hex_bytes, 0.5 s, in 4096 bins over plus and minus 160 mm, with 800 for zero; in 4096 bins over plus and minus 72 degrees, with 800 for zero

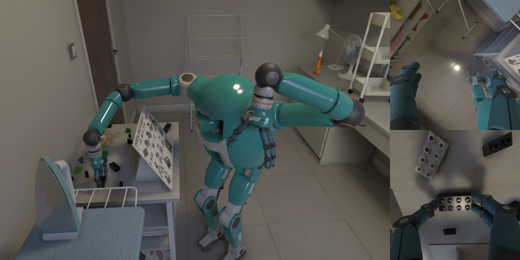R -459 844 1011, 1 100 0, -8 0 100, 60, tips 0 -40 146, 12 38 147, -12 38 147. L 161 466 681, -16 97 -15, -68 0 73, 126, tips 0 75 145, 12 -74 147, -12 -74 147. Base. Camera 1618, 0 49 87, 100 1 0

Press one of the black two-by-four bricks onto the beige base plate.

81687774C80080082BA8C8009487A48007047CD8007077CD800800800800800800000800800800800800800800800800800800800
